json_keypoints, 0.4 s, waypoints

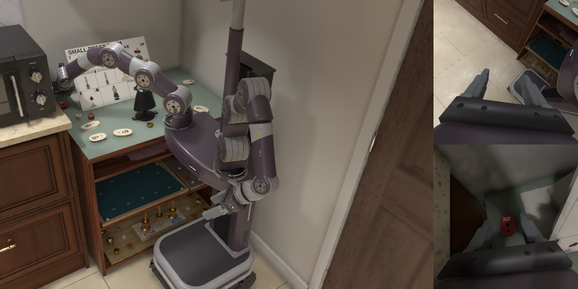R 374 -740 874, -6 -66 -75, -100 8 1, 61. L 252 331 939, 42 -58 -70, -82 -58 -1, 69. Base. Camera 872 1086 1884, -52 -63 -58, -80 59 7
{"right": {"points": [381.2, -660.8, 964.1, 414.8, -742.9, 873.7, 334.0, -736.6, 874.3]}, "left": {"points": [202.1, 400.6, 1023.5, 215.5, 305.4, 938.9, 288.6, 356.9, 939.8]}, "base": [0.0, 0.0, 0.000]}

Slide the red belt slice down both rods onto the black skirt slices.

{"right": {"points": [381.3, -661.9, 956.4, 415.0, -744.0, 866.0, 334.2, -737.8, 866.6]}, "left": {"points": [202.2, 400.4, 1023.5, 215.7, 305.2, 938.9, 288.8, 356.7, 939.8]}}
